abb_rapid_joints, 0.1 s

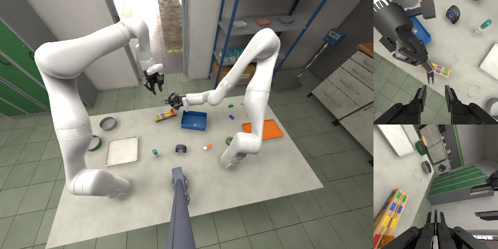R joints -23 53 -42 133 -129 45 90, 486 -30 185, 40 86 -30, 42 12 90, 1. L joints 16 43 -33 56 13 89 108, 516 16 273, -15 -8 -99, -49 87 0, 36. Camera -94 -17 811, 51 -13 -85, -24 -97 0
T_ROB_R: MoveAbsJ [-23.4,53.1,-41.6,133.0,-129.5,44.6,90.0], vmax, fine, tool0;
T_ROB_R: g_MoveTo 1.2;
T_ROB_L: MoveAbsJ [15.7,43.0,-33.5,56.3,13.1,89.2,108.2], vmax, fine, tool0;
T_ROB_L: g_MoveTo 36.1;

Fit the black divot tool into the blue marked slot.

T_ROB_R: MoveAbsJ [-24.2,49.3,-45.7,130.0,-128.3,33.7,77.7], vmax, fine, tool0;
T_ROB_R: g_MoveTo 0.0;
T_ROB_L: MoveAbsJ [13.2,41.4,-33.8,58.9,12.7,88.6,109.5], vmax, fine, tool0;
